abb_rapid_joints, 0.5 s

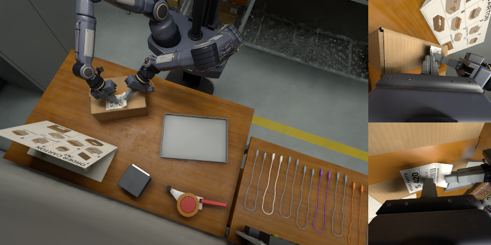R joints 19 44 15 85 -3 52 -41, 539 -186 943, 2 47 -88, -57 73 38, 0. L joints -19 62 27 107 -136 48 10, 501 -149 953, 71 -37 -60, 36 -53 77, 0. Torso joints 564. Base. Camera 826 261 1937, -32 -9 -94, -42 90 6
T_ROB_R: MoveAbsJ [18.6,44.1,15.0,84.5,-2.8,52.4,-40.9], vmax, fine, tool0;
T_ROB_R: g_MoveTo 0.0;
T_ROB_L: MoveAbsJ [-19.1,61.8,27.1,107.0,-135.8,47.8,10.2], vmax, fine, tool0;
T_ROB_L: g_MoveTo 0.2;
Set_torso [563.6];
Set_base [0.0,0.0,0.0];

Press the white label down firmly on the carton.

T_ROB_R: MoveAbsJ [18.7,44.8,14.9,84.5,-3.0,51.9,-41.1], vmax, fine, tool0;
T_ROB_L: MoveAbsJ [-19.3,61.1,27.1,106.9,-134.9,47.3,9.6], vmax, fine, tool0;
T_ROB_L: g_MoveTo 16.2;
